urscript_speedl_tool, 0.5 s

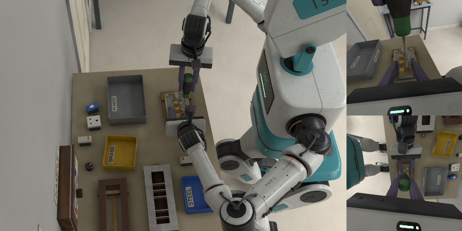R 102 1049 896, -1 100 0, -100 -1 6, 29. L 86 1214 923, -11 51 85, 99 0 13, 50. Base. Camera 1243, 4 80 59, 100 -5 0

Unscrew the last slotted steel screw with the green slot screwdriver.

speedl(in_tool([0.000, 0.002, 0.000, 0.00, 0.00, -0.92]), a=5) # right
rq_move(254) # right
speedl(in_tool([0.000, 0.000, 0.000, 0.00, 0.00, 0.00]), a=5) # left
rq_move(155) # left
set_base([0.000, 0.000, 0.000])
